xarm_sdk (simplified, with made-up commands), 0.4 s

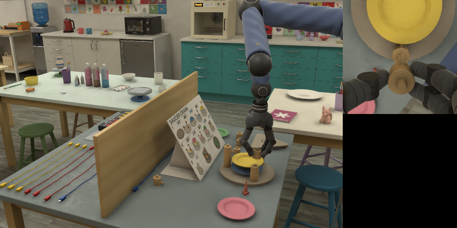R 503 28 161, 0 0 -100, -86 -51 1, 24, tips 0 -25 176, 15 22 179, -15 21 178. Base. Camera 312 1338 786, 37 -86 -34, -92 -39 -2
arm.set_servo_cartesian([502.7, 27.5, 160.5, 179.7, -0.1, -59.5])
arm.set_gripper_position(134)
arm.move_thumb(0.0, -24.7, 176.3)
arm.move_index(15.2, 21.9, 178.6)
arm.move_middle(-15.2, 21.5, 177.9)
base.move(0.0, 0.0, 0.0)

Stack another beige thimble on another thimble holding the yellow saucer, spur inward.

arm.set_servo_cartesian([507.5, 19.5, 144.9, 179.3, -0.9, -59.5])
arm.set_gripper_position(47)
arm.move_thumb(0.0, -15.7, 173.3)
arm.move_index(15.2, 13.5, 176.3)
arm.move_middle(-15.2, 16.1, 176.5)
base.move(0.0, 0.1, 0.0)
